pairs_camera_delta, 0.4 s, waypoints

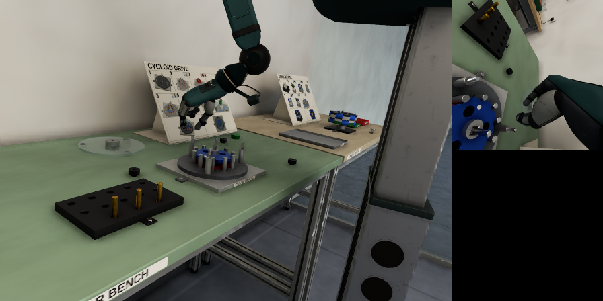R -92 -68 835, -30 71 64, -92 -3 -40, 9, tips 15 29 125, 16 64 125, 6 43 74. Base. Camera 297, 12 -95 -27

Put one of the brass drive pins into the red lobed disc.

position x=-19 y=+64 z=-127 rotation rx=+6.6 ry=-24.2 rz=-4.4 thumb thumb_x=+1 thumb_y=+0 thumb_z=+0 index index_x=+0 index_y=+0 index_z=+0 middle middle_x=-1 middle_y=+0 middle_z=+0 | base forward=+0 left=+0 turn_left=+0.0
